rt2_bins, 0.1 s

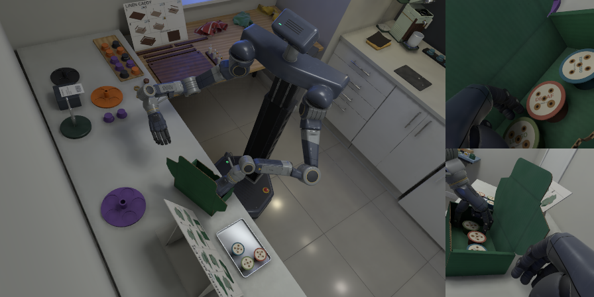R 529 -261 154, -2 42 -91, 55 76 34, 24, tips 15 27 124, 21 67 125, 5 66 125, -13 67 122, -28 69 109. L 549 58 27, 13 -5 -99, -93 34 -14, 75, tips 15 -2 124, 24 -91 126, 6 -92 125, -10 -40 65, -21 -39 58. Base. Camera 1215 357 1334, -56 -26 -79, -60 78 16

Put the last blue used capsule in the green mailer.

0 128 128 128 128 128 128 192 128 128 128 128 128 128 128 128 128 128 128 128 128 128 128 128 128 129 128 128 128 55 128 128 128 128 128 128 128 128 128 128 128 128 128 128 128 128 128 128
